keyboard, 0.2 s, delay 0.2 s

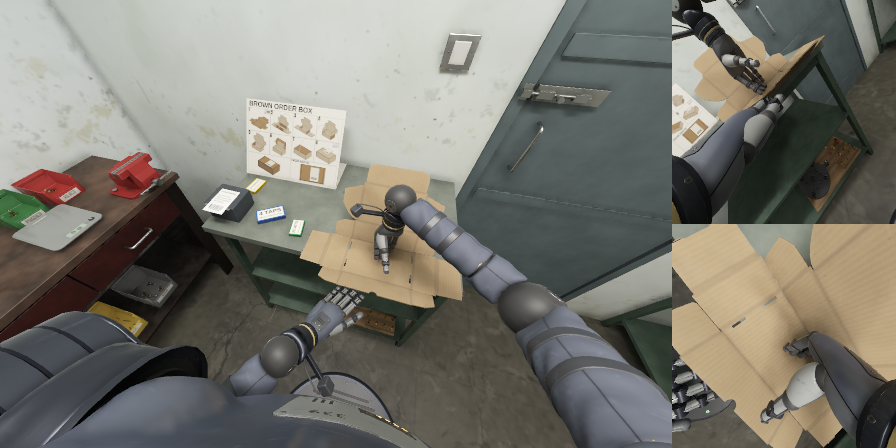R 137 585 345, 1 79 -61, -2 61 79, 96, tips 15 -12 123, 21 100 126, 4 100 126, -13 104 122, -28 104 102. L 8 664 194, 21 95 23, -64 31 -71, 29, tips 55 -104 74, 27 -143 97, 5 -152 104, -18 -143 100, -40 -121 88. Base. Head 15 50. Camera 1473, 0 76 64, 100 0 0

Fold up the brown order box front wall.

R> index 0 2 -1 middle 0 2 0 ring 0 1 0 L> d4 r11 w13
